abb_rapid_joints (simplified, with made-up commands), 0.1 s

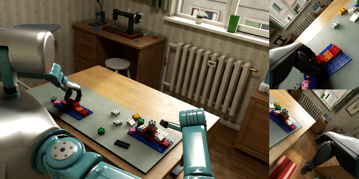R joints 116 87 -92 119 -103 70 -146, 480 -403 163, 0 0 -100, 100 0 0, 96, tips 15 -12 123, 21 106 124, 4 106 125. L joints 83 61 -77 119 49 -72 61, 533 261 52, 0 0 -100, -100 0 0, 32, tips 14 -21 124, 20 -68 125, 4 -68 125. Torso joints 234. Camera -208 -617 750, 73 50 -47, 61 -79 9
T_ROB_R: MoveAbsJ [116.0,87.4,-91.9,119.1,-103.1,69.7,-145.8], v10, fine, tool0;
T_ROB_R: g_MoveTo 96.0;
T_ROB_R: Set_thumb [15.0,-12.0,123.1];
T_ROB_R: Set_index [21.2,105.6,124.3];
T_ROB_R: Set_middle [4.0,106.3,125.3];
T_ROB_L: MoveAbsJ [82.9,61.5,-77.1,118.9,49.2,-71.6,61.3], v10, fine, tool0;
T_ROB_L: g_MoveTo 31.8;
T_ROB_L: Set_thumb [14.0,-21.3,124.2];
T_ROB_L: Set_index [20.4,-68.0,125.3];
T_ROB_L: Set_middle [4.1,-68.1,124.8];
Set_torso [233.6];

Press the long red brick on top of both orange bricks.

T_ROB_R: MoveAbsJ [115.9,87.4,-92.0,119.1,-103.1,69.6,-145.9], v10, fine, tool0;
T_ROB_L: MoveAbsJ [85.6,60.0,-75.4,118.6,52.3,-74.6,60.0], v150, fine, tool0;
T_ROB_L: g_MoveTo 38.7;
T_ROB_L: Set_thumb [15.0,-19.3,124.3];
T_ROB_L: Set_index [20.4,-72.6,125.3];
T_ROB_L: Set_middle [4.1,-72.5,124.9];
